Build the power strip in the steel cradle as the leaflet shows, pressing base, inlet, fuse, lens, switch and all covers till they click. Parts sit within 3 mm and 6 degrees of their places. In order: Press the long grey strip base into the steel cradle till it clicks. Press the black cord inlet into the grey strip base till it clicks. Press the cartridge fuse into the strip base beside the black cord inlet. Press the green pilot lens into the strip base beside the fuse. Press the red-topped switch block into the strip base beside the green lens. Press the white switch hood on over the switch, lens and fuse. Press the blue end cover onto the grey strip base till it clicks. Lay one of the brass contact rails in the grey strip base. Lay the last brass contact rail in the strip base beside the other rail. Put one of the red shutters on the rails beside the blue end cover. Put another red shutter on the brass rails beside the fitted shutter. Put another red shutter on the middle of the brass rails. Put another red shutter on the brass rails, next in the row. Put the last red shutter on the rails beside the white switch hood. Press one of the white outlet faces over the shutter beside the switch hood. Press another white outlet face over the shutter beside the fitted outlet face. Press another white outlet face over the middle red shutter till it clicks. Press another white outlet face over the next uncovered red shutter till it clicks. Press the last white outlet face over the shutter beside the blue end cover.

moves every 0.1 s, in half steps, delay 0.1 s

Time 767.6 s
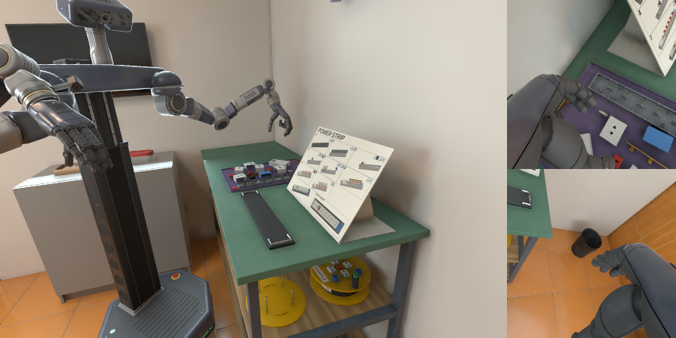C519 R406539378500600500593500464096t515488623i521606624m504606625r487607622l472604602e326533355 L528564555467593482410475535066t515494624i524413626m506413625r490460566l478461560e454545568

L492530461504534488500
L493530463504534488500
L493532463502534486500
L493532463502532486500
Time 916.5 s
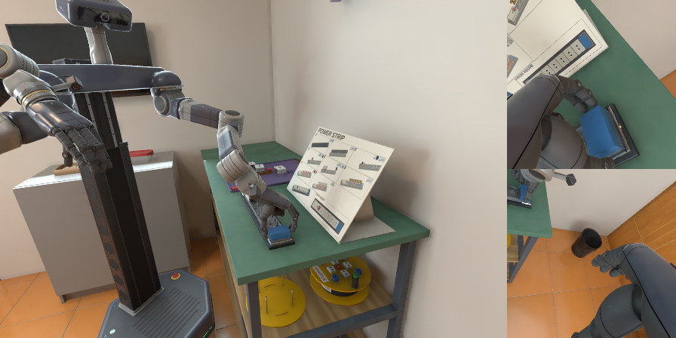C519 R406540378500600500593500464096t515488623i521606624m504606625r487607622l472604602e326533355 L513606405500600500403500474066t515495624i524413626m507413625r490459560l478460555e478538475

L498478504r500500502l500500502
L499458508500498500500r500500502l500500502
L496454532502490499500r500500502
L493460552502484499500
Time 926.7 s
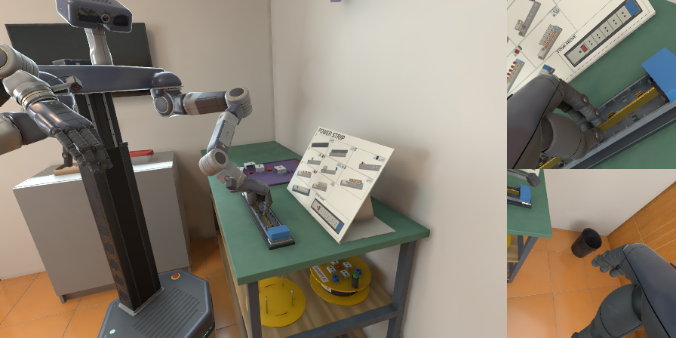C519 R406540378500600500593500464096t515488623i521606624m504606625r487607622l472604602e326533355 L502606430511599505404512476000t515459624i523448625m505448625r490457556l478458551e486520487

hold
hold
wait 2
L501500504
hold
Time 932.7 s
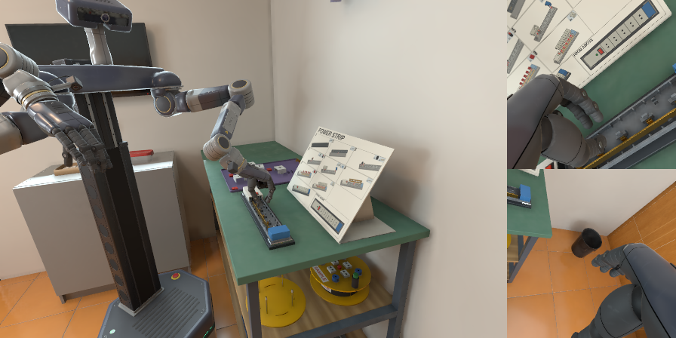C519 R406540378500600500593500464096t515488623i521606624m504606625r487607622l472604602e326533355 L503598439509599506403510480015t515468624i524438626m506439625r490460566l479461560e489514498

L505454558499500498500e501456553
L511452585499498498500e499454582
L516462599e493458593
L521470603e485458599
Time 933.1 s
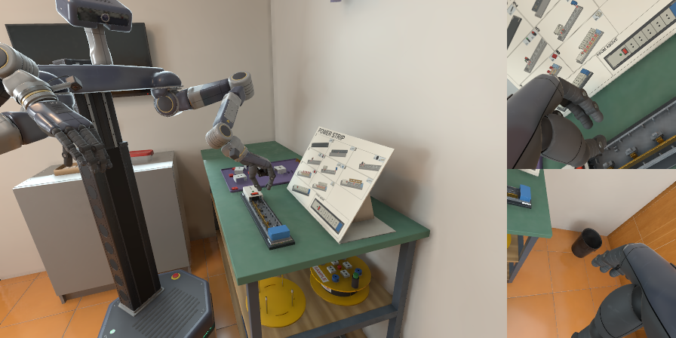C519 R406539378500600500593500464096t515488623i521606624m504606625r487607622l472604602e326533355 L505589455510599505403511479014t515468624i524438626m506439625r490460566l479461560e488504514

L525476605502500499500
L528482605500498497500e471494614
L530484604e462522625
L531488603e451530624
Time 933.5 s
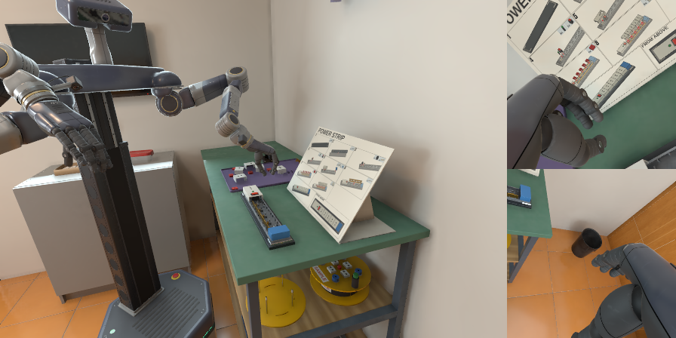C519 R406540378500600500593500464096t515488623i521606624m504606625r487607622l472604602e326533355 L512585478511599505403512478014t515468624i524438626m506439625r490460566l479461560e482502539

L534492603499500498500e440520612
L537494604e434500594
L540496601499498498500e436486572
L542498600e440484557
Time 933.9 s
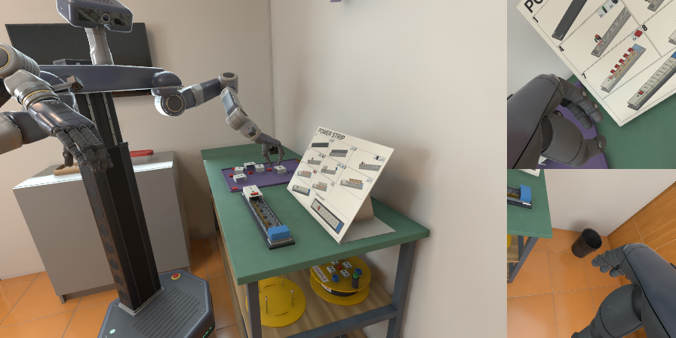C519 R406539378500600500593500464096t515488623i521606624m504606625r487607622l472604602e326533355 L520584500511599505403512478014t515468624i524438626m506439625r490460566l479461560e468502560

L544500599e445490547
L545502598500500497500e451492538
L548506598500498497500e459494529
L551508596499498498500e467500523
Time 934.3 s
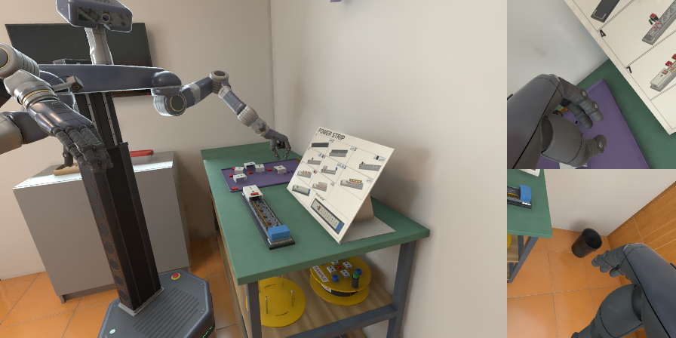C519 R406539378500600500593500464096t515488623i521606624m504606625r487607622l472604602e326533355 L531585521512599505404513477014t515468624i524438626m506439625r490460566l479461560e457500569

L552510593e477504516
L555512591e486510512
L557516590500498497500e498510504
L557520587499498496500e509516499
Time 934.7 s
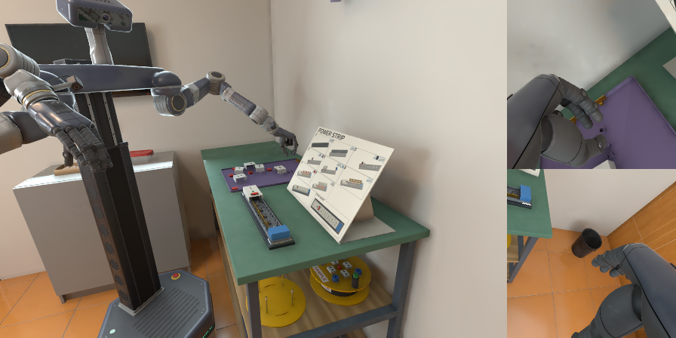C519 R406539378500600500593500464096t515488623i521606624m504606625r487607622l472604602e326533355 L542587539512599504404513477014t515468624i524438626m506439625r490460566l479461560e454501572

L559522583e514518495
L562526584e523538494
L561530579e523554494
L556534568500498497500e528554487
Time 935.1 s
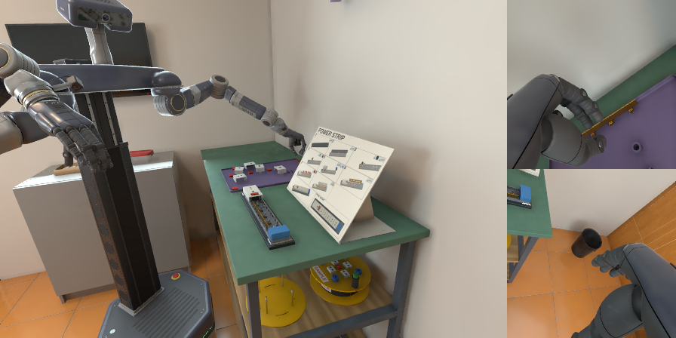C519 R406539378500600500593500464096t515488623i521606624m504606625r487607622l472604602e326533355 L555593558513599504404514476014t515468624i524438626m506439625r490460566l479461560e457506571

L549538556e529552482
L538538539e526552481
L523534523e517546486
L510520510e510524490
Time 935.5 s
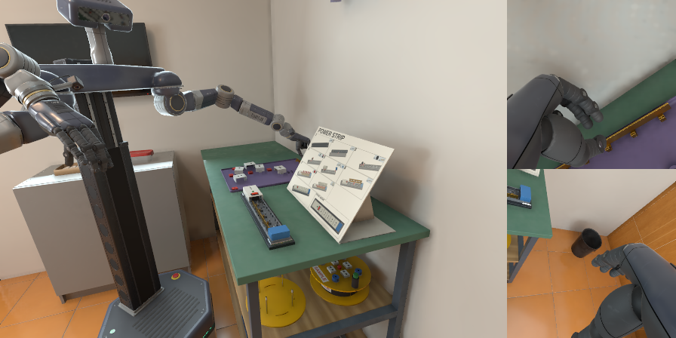C519 R406539378500600500593500464096t515488623i521606624m504606625r487607622l472604602e326533355 L565601569514599504404515475014t515468624i524438626m506439625r490460566l479461560e463517568

Le507508495
hold
hold
hold
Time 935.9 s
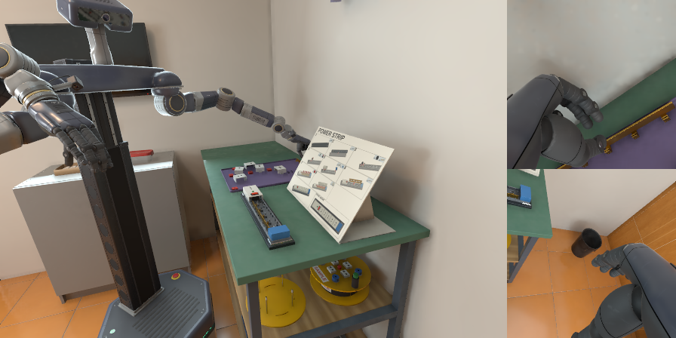C519 R406539378500600500593500464096t515488623i521606624m504606625r487607622l472604602e326533355 L566603570515599504404515475014t515468624i524438626m506439625r490460566l479461560e464521567

hold
L498498497
L497496495
hold
hold
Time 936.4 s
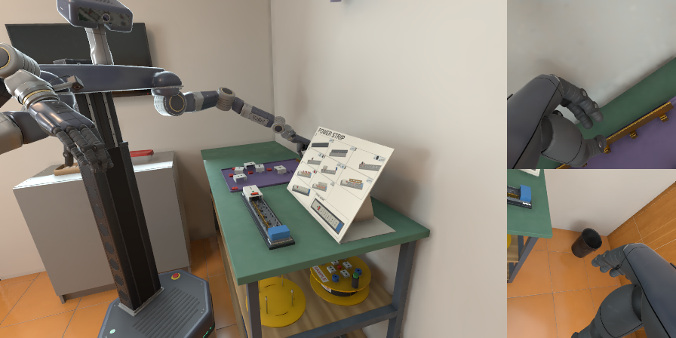C519 R406539378500600500593500464096t515488623i521606624m504606625r487607622l472604602e326533355 L566603569515599504404515475014t515468624i524438626m506439625r490460566l479461560e464520567

hold
L498514501499500498500
L498530501
L498534501
